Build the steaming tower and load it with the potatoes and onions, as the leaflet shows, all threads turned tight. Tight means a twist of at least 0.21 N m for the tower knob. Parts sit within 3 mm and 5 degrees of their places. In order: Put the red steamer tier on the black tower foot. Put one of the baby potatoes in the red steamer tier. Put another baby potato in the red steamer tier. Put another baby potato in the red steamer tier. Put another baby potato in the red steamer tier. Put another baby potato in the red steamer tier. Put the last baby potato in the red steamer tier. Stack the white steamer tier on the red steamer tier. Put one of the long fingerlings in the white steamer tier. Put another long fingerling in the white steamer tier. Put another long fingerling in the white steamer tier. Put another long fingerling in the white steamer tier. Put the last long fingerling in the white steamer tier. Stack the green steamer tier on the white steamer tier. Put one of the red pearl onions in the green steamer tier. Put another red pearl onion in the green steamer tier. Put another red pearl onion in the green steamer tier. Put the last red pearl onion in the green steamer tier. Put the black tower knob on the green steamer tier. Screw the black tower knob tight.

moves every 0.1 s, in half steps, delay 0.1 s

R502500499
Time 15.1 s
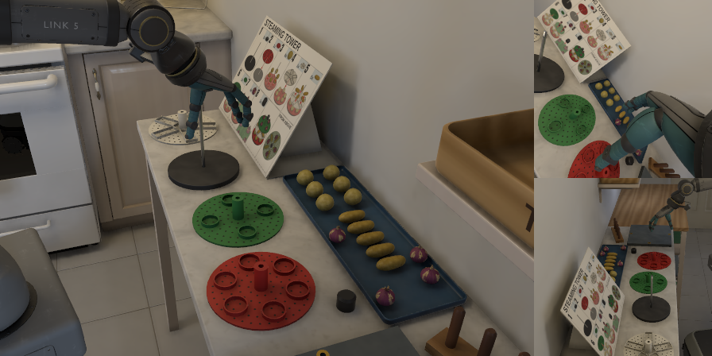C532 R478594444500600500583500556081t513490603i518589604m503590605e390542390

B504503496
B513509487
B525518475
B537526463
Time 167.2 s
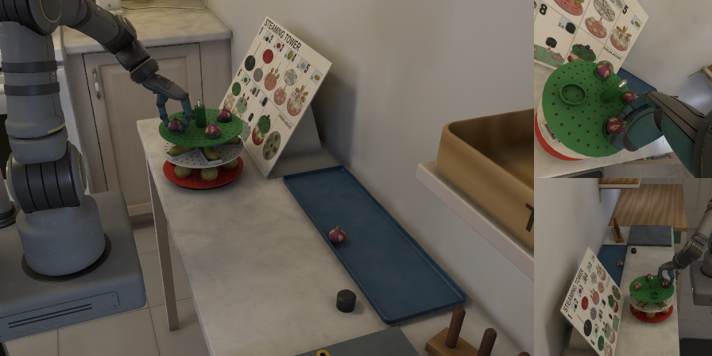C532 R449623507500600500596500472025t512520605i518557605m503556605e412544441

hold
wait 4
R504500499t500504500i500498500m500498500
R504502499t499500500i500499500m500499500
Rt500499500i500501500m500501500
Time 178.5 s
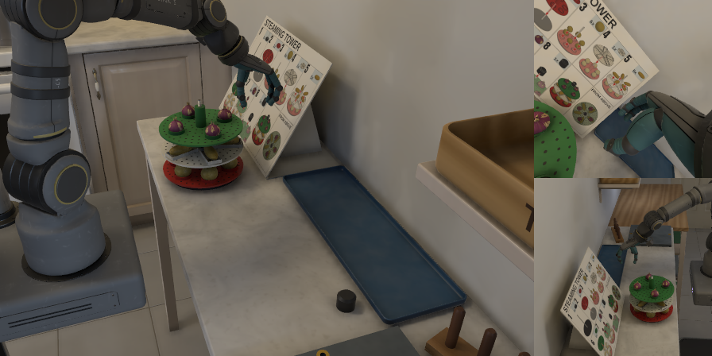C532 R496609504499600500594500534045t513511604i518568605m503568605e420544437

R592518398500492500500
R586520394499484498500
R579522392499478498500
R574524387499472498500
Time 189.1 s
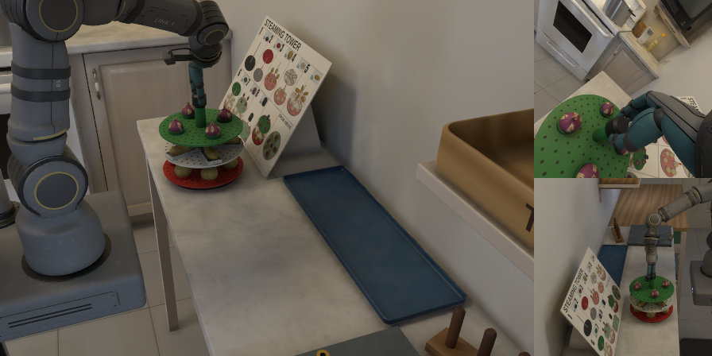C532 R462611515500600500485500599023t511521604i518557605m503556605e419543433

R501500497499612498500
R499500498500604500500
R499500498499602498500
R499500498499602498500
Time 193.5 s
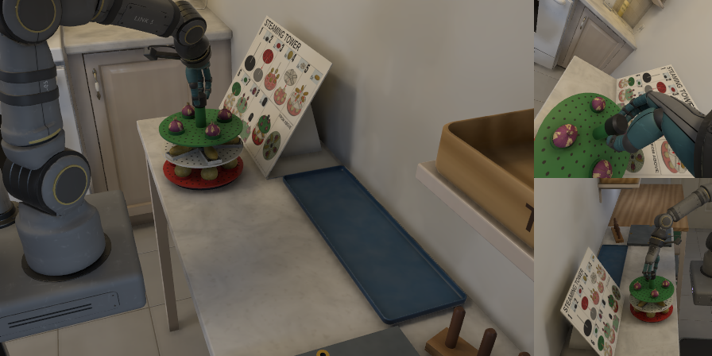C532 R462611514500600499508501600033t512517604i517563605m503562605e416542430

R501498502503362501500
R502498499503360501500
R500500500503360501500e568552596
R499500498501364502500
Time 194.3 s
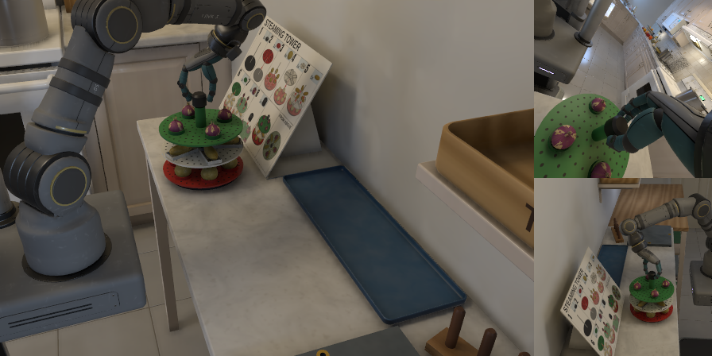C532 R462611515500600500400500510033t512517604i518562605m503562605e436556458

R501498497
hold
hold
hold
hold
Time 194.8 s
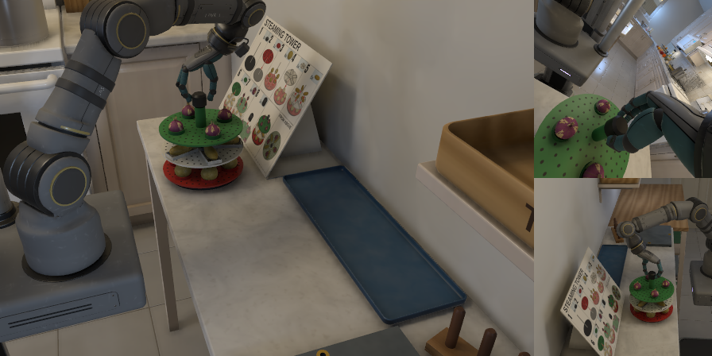C532 R462611515500600500400500495033t512517604i518562605m503562605e438558460

R499500498
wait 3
R501498497500498500500t500503500i500498500m500497500
Rt500505500i500496500m500495500
R501500497500496500500
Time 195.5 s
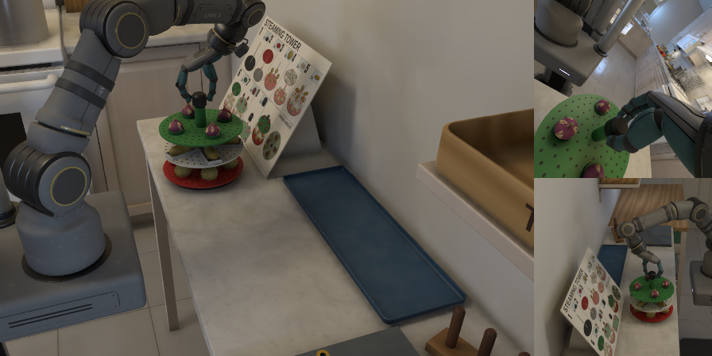C532 R462611515500600500400500495032t512517604i518562605m503562605e437558460

Rt500499500i500496500m500495500
R499500498500500500500i500501500m500495500
R501498497500508500500t500501500i499500500m501500500
R501498497500530500500t501508498i499497499m501499499
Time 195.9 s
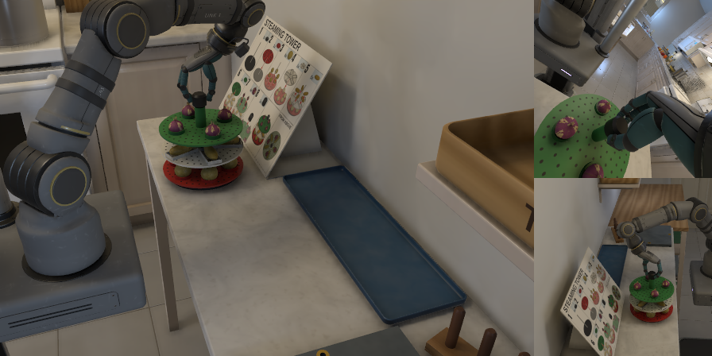C532 R462611515500600500400500494027t512518605i518559605m503556605e438558460

R504498499500558500500t501514498i499493499m500498499
R501498497500592500500t501508499i500496500
R501498497500618500500t502508499i500495499
R501498497500634500500t502509498i500494499m500496499
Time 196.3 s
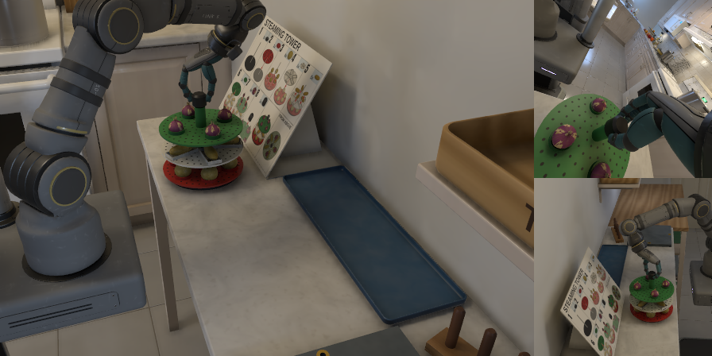C532 R462611515500600500403500522025t512520604i517558605m503557605e435554456

R501500497501638502500t502511497i500493498
R501498497502640499500t502513497i500492498m501496498
R501498497502638499500t502514496m501495498
R501498496500632500500t502515496i499491497
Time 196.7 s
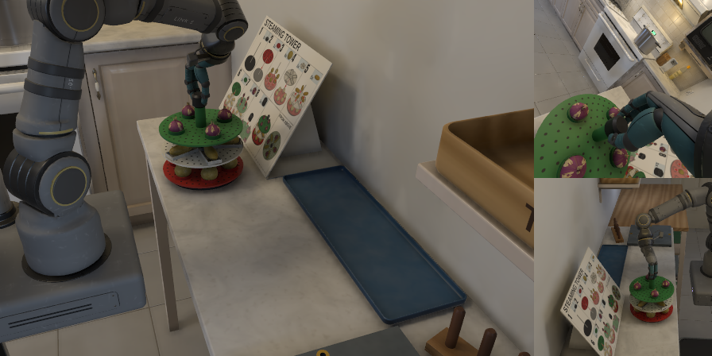C532 R462611515500600499449500586024t512521604i518558605m503556605e424545441

R501500496500624500500t503515496
R501500496500614500500i499490497m500494498
R501498497499604498500
R499498498499598498500
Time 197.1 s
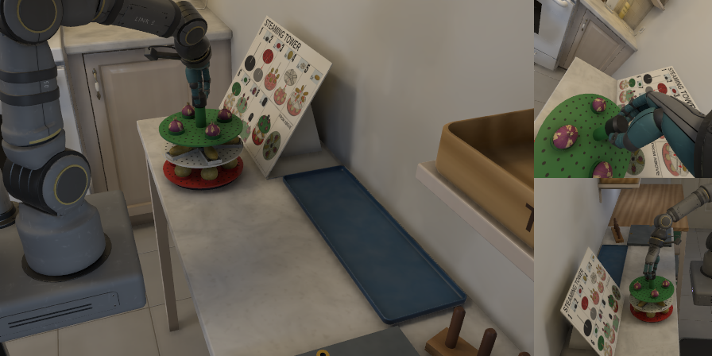C532 R462611515499600499523501597024t512522604i518559605m504557605e415542428

R499498498499598498500
R499498498499602498500
R502498499499608498500
R502498499499618498500
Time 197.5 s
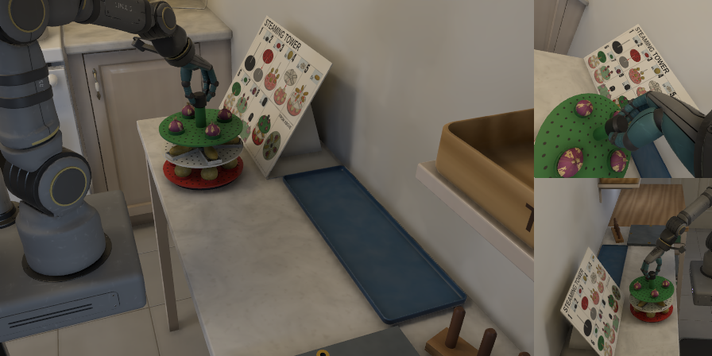C532 R462611515499600500574501568023t513522604i518559605m503557605e411542427

R502498499499630498500
R502498499499638498500
R502498499497640499500
R502498499497640499500
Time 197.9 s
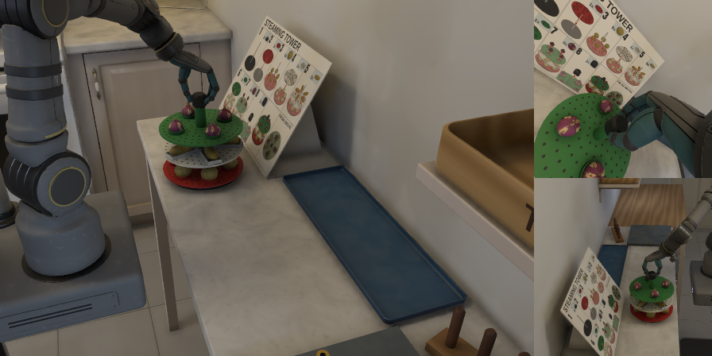C532 R462611515499600501600501500023t513522604i518559605m503557605e417544438

R501498497497640499500
R501498497497640499500
R501498497497634499500
R501498497498618501500
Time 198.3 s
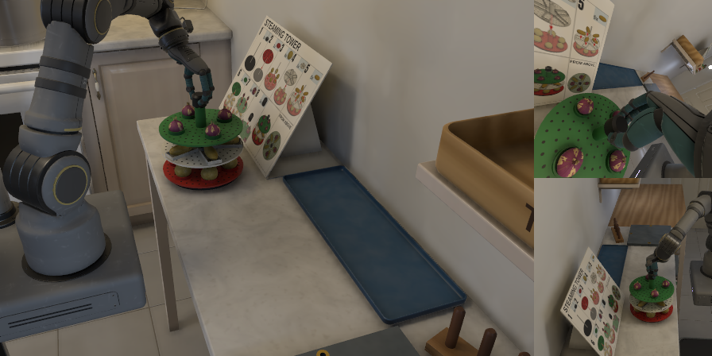C532 R462611515499600500567501426023t513521604i518558605m503556605e427552456

R501498497500594500500
R501498497500556500500
R501498496500526500500
hold
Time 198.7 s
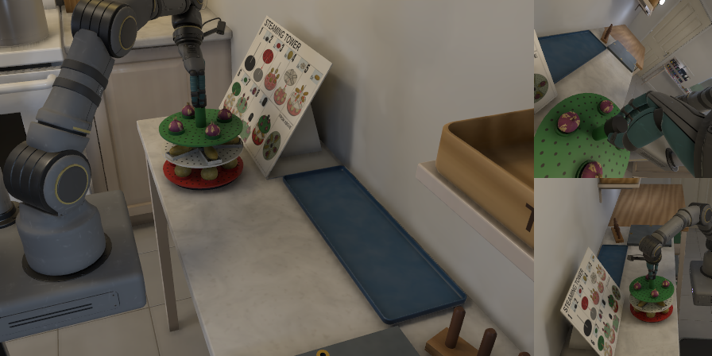C532 R462612515500600500513500401023t513521604i518558605m503556605e432560466

hold
R501498497t501514496i500491498m500496499
R501498497500500500500t500507498i500496499m500498499
R501498497500498500500t501500500i500501500m500501500
R499498498500478500500t500499500
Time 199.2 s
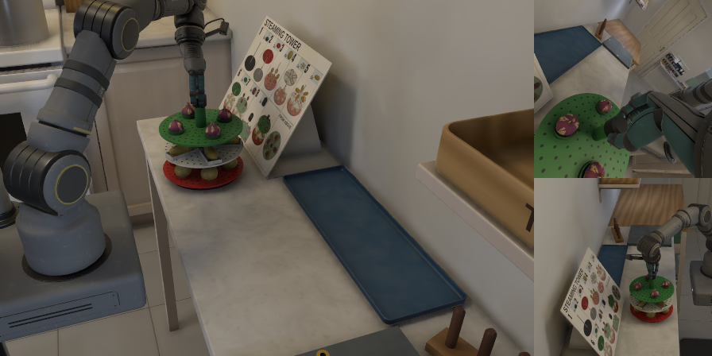C532 R462612515500600500509500400024t513520604i518558605m503556605e432561466

R499498498500450500500t500499500i500502500m500502500
R501498497502412499500t500498500i500502500m500502500
R501498497502384499500i500502500m500503500
R501498497502368499500t500498500
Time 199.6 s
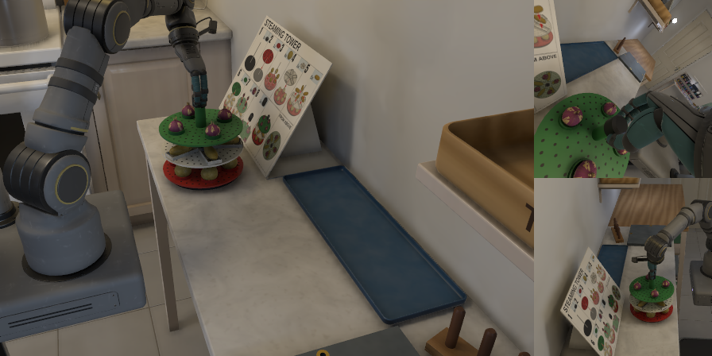C532 R462612515500600500541500409029t513518604i518560605m503558605e430557463

R501498497499362498500
R501498497499360498500m500502500
R501498497500360500500m500502500
R501498497500362500500m500502500
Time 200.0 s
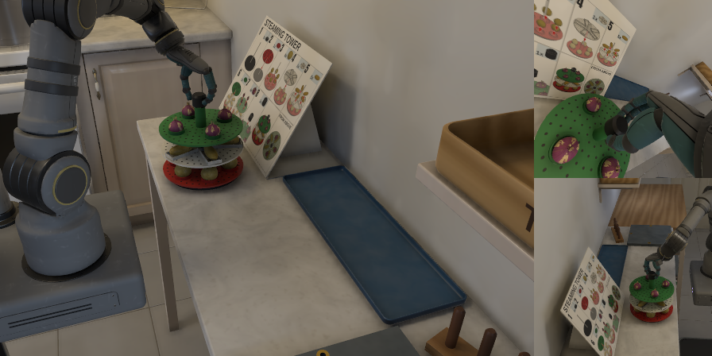C532 R462611515500600500595500469032t513517604i518561605m503560605e422547448

R501498497500364500500
R501500497500372500500
R502500499503382501500
R503498501503390501500
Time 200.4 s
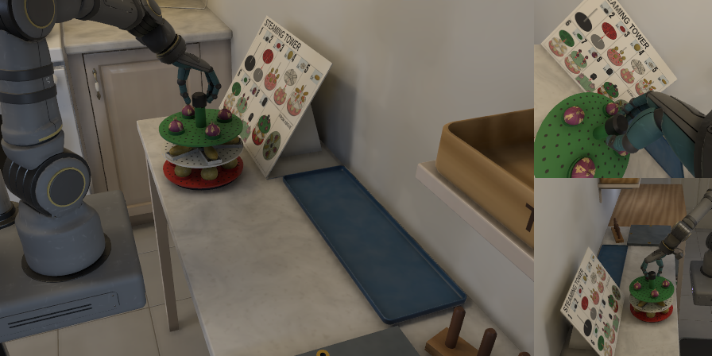C532 R462612514499600499589501546033t513517604i518563605m503562605e413543431

R504498501502396499500
R504496501501400497500
R504498501502400499500
R503498501502396499500
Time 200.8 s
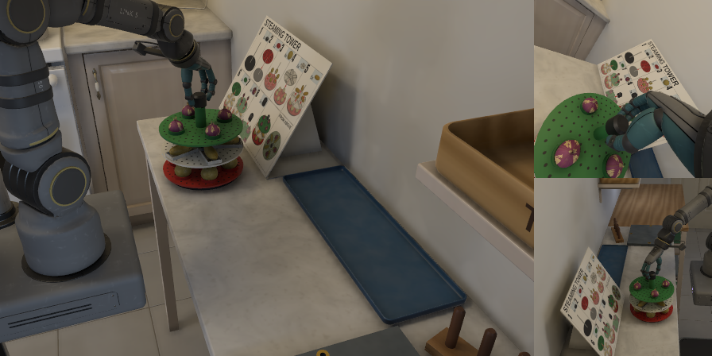C532 R462612514500600499546501589033t513517604i518562605m503562605e412542427

R503498501502390499500
R501498502502378499500
R501498502503368501500
R503498501503362501500
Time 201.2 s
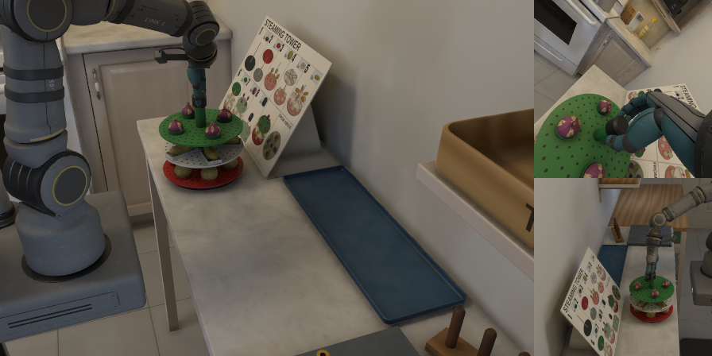C532 R462611515500600499481501598033t513517604i518562605m503562605e418543433

R503498501503360501500e568540598
R500500500501360502500
R499502498500362500500
R499502498500376500500
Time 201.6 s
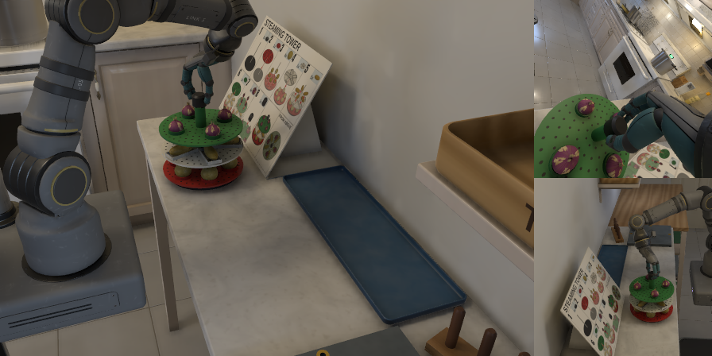C532 R462611515500600500414500552033t513517604i518562605m503562605e430549449

R501500497501396502500
R499498498501434502500
hold
R499498498500490500500
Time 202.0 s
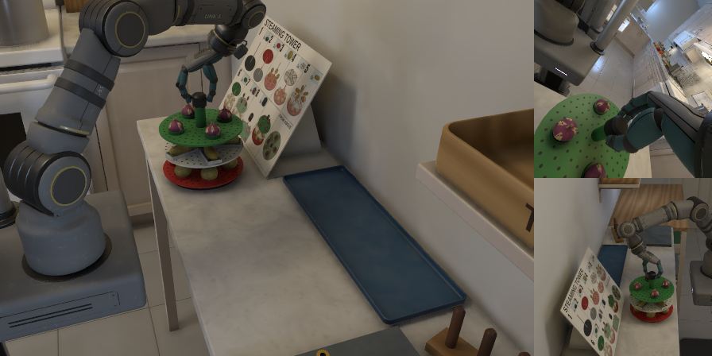C532 R462612515500600500400500497033t513517604i518562605m503562605e437558460

R501498497
hold
hold
Rt500503500i500498500m500498500
R501500497500498500500t500505500i500496500m500495500
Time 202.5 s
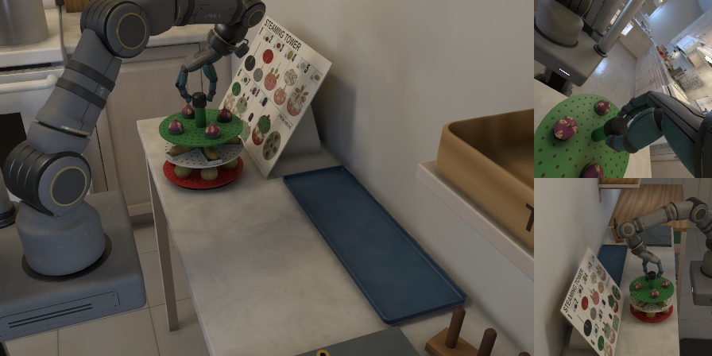C532 R462611515500600500400500495033t513517604i518562605m503562605e438558460

hold
Rt500499500i500496500m500495500
R499498498i500501500m500495500
R499498498500508500500
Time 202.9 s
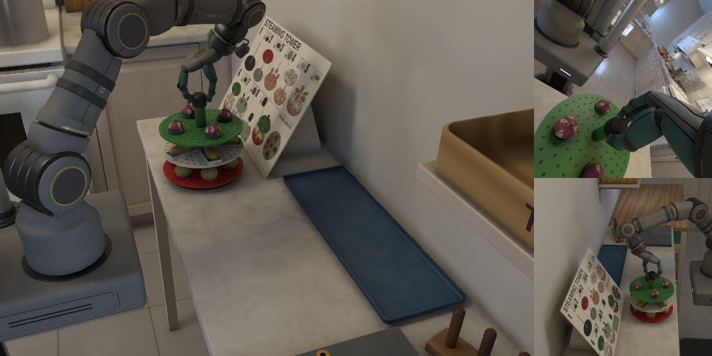C532 R462611515500600500400500494027t513518604i518558605m503557605e438558461

R501498497500530500500t500504500i500499500m501500500
R501500497500558500500t500510498i499495499m500500499
R501500497500592500500
R501498497500618500500t502509498m500498499
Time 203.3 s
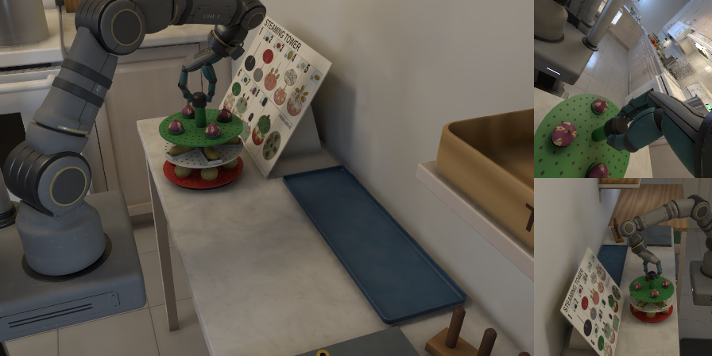C532 R462612515500600500401500515026t512519604i518558605m504556605e437556458

R501498497500634500500t502510498i500495499m500497499
R501498497500638500500t503511498i500494499
R501498497500638500500t503513498i500493499m500496499
R501498497500638500500t503514497i500492498m500495499
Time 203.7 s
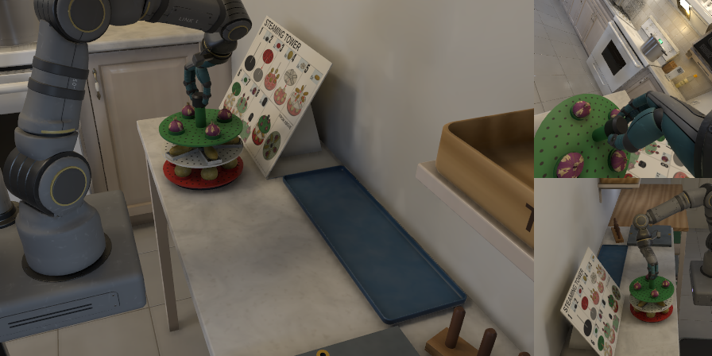C532 R462612515500600499441500580025t512519604i518558605m503556605e427547445

R501498496500632500500t503515496i499490497m500495498
R499500496500624500500
R499500496499614498500
R499498498501604497500
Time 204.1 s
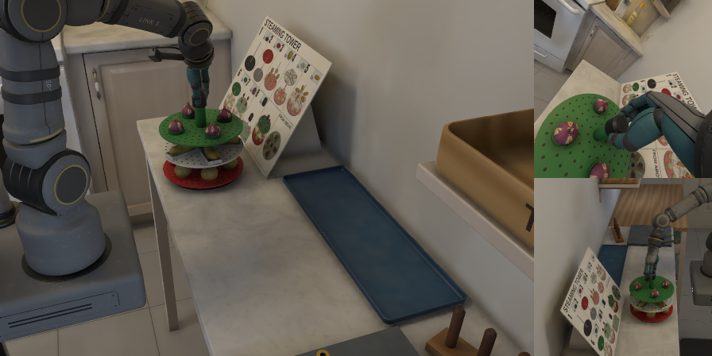C532 R462612515499600499515501599024t512521604i517559605m503557605e416543431

R499498498501598497500
R499498498499598498500
R499498498499602498500
R500498500499608498500
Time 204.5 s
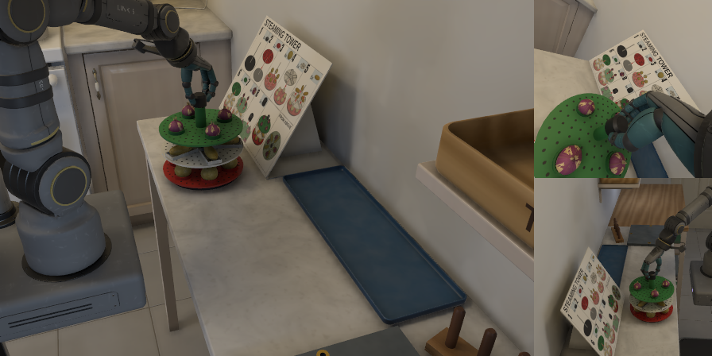C532 R462612515499600500568501573024t513522604i517559605m503557605e412542427

R500498500499618498500
R500498500499630498500
R502498499499638498500
R502498499497640499500
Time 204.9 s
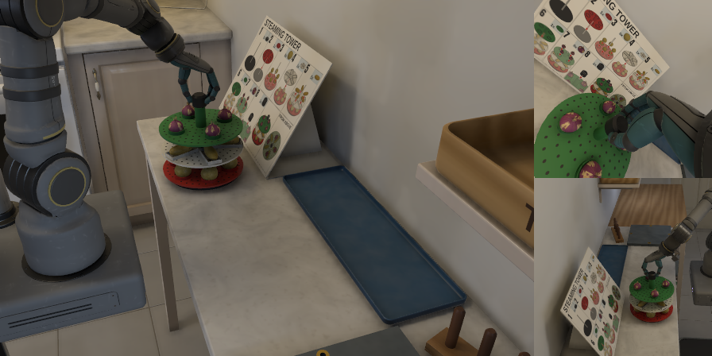C532 R462612515499600501599501511024t513522604i517559605m503557605e415543434

R502498499497640499500
R500498500497640499500
R499498498497640499500
R499498498498636501500
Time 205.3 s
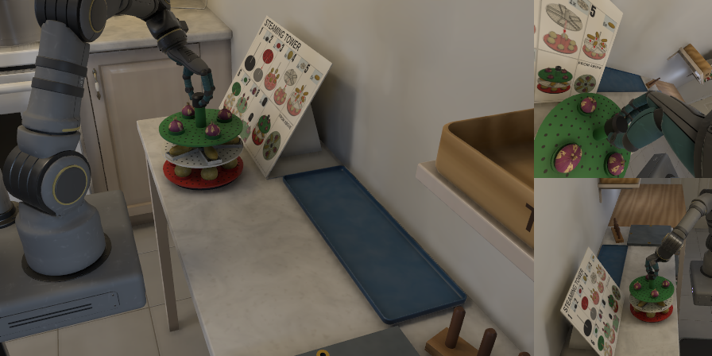C532 R462612515500600501574501433024t513521604i517559605m503556605e425549452

R501498497498618501500
R501498497500592500500t500513497
R501498497499556498500t500511498i500490498
Rt499509498i500492498m500497499
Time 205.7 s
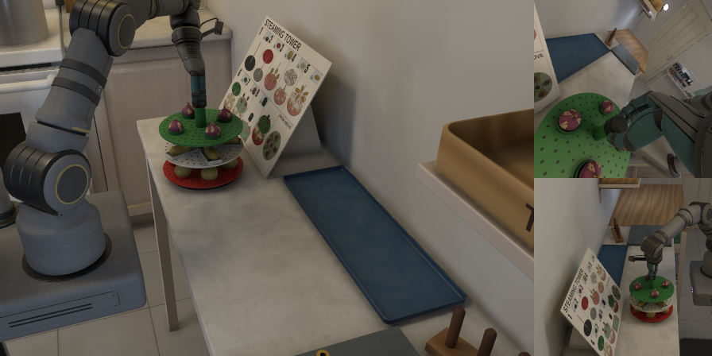C532 R462612515500600500516500401024t513521604i517558605m503556605e431559465

Rt500509498
Rt501510498i500494499
hold
R499498498501500502500t501507499i500495499m500498500
R501498497501502502500t500502500i500498500m500499500
R501498497500498500500t500499500i499500500m500501500
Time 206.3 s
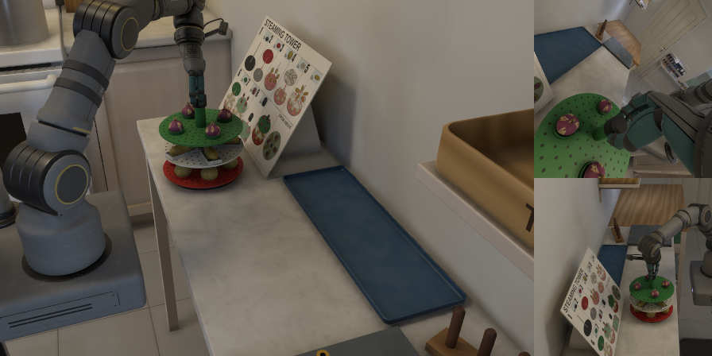C532 R462612515500600500510500400025t513520604i518558605m503556605e432560466

R501498497500476500500t500499500i500501500
R501498497500446500500t500498500i500502500m500502500
R501498497500408500500t500498500i500502500m500502500
R501498497500382500500m500502500
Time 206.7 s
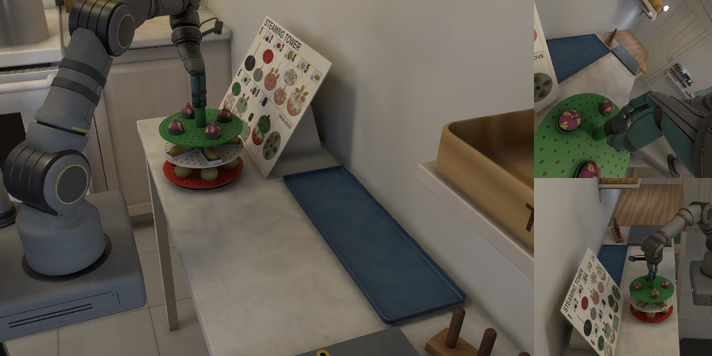C532 R462612515500600500528500404028t513518604i518560605m503557605e431559465

R501498497500366500500t500499500m500503500
R501498497500362500500m500503500
R501498497500362500500
R501498497500362500500i500501500
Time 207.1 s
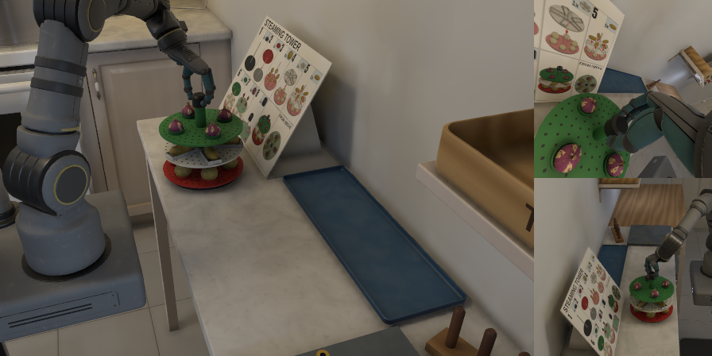C532 R462612515500600500588500452032t513517604i518561605m503561605e424549452

R501500497500362500500m501501500
R501500497502364499500
R501500497502372499500
R502498499503382501500
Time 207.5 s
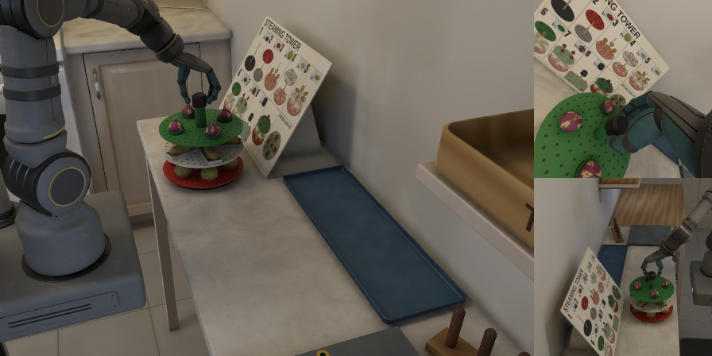C532 R462612515500600499595501531033t513516604i518562605m504562605e415543434

R504498501503392501500
R504498501502398499500
R504498499501402497500
R504498499500400500500
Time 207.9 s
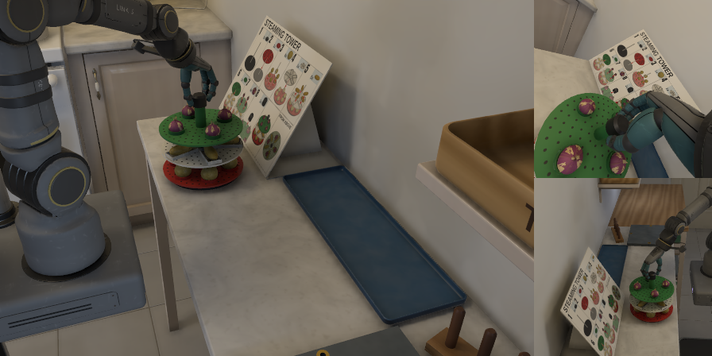C532 R462612514499600499557501582033t513516604i518562605m504562605e411542427

R503498501500394500500
R503498503503388501500
R501498504504376501500
R501498502504368501500
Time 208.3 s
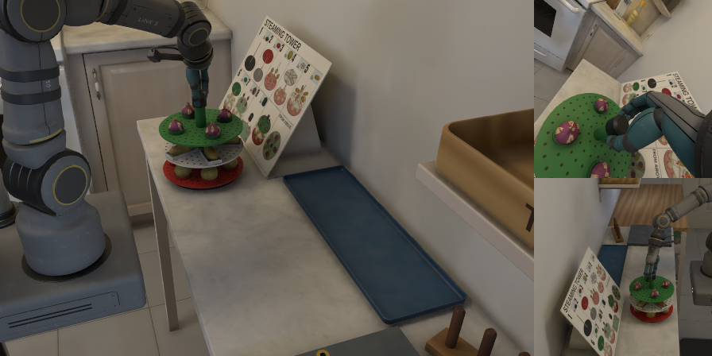C532 R462612515500600499498501600033t513516604i518563605m504562605e416543430

R501498502502362499500e565530595
R500498500502360499500
R500500500500360500500
R501500497501364502500
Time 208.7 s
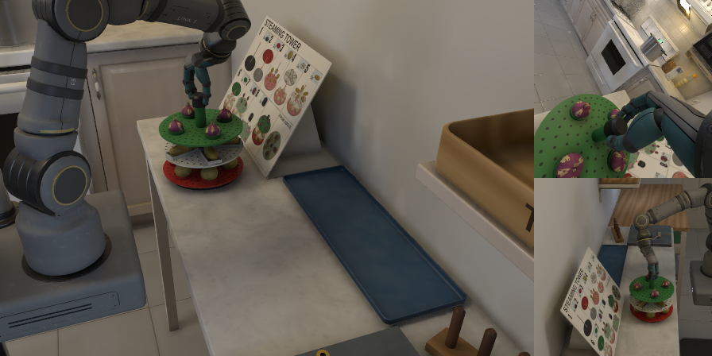C532 R462611515501600500425501567033t513516604i518562605m504562605e427547445

R501500497499378503500
R501500497501400502500
R499498498500438500500
R501498497500470500500
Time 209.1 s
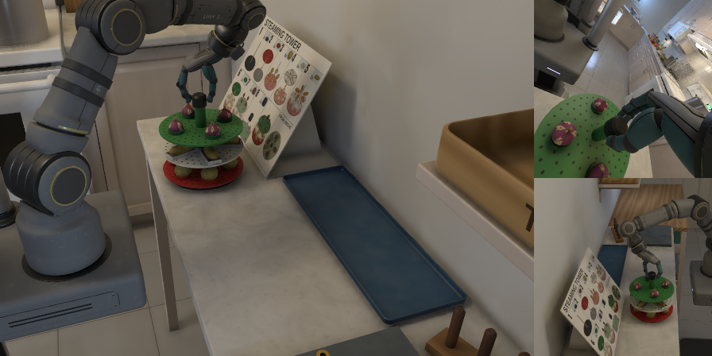C532 R462612515500600500400500503033t513516604i518562605m504562605e437556458

R499498498
hold
hold
R501498497500500500500t500504500i500496500m500497500
R501498497500498500500t500505500i500495500m500495500
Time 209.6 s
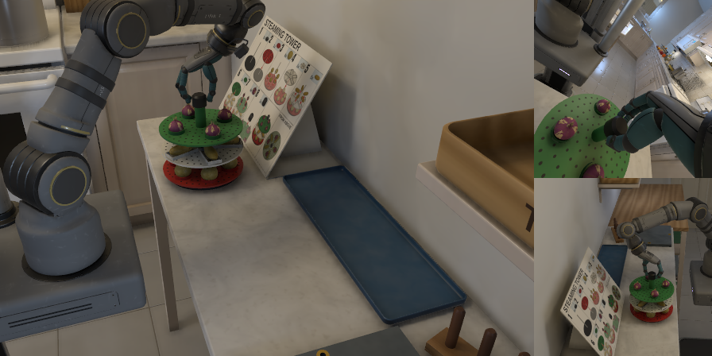C532 R462612515500600500400500495033t513516604i518562605m504562605e438558460

R501500497500496500500t500502500i500494500
Rt500499500i500494500m500495500
R499500498500500500500t500499500i500499500m500495500
R501498497500508500500m500495500
